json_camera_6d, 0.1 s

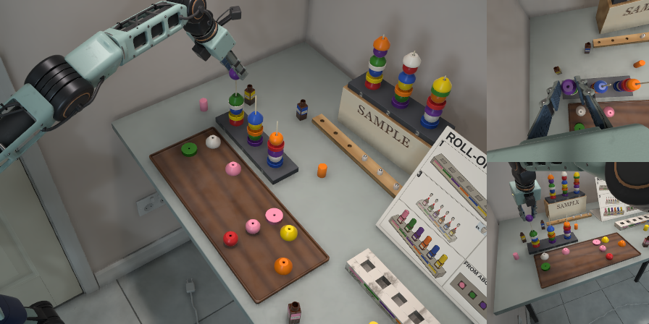R -21 -245 1396, 37 33 87, 69 54 -49, 35. Camera 1091, -1 -66 -75
{"arm": {"position": [-0.021, -0.245, 1.396], "rotation": [0.629, -0.777, 0.028, 0.686, 0.538, -0.490], "gripper": 0.035}}

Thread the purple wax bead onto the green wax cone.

{"arm": {"position": [-0.021, -0.238, 1.404], "rotation": [0.629, -0.777, 0.028, 0.686, 0.538, -0.490], "gripper": 0.031}}
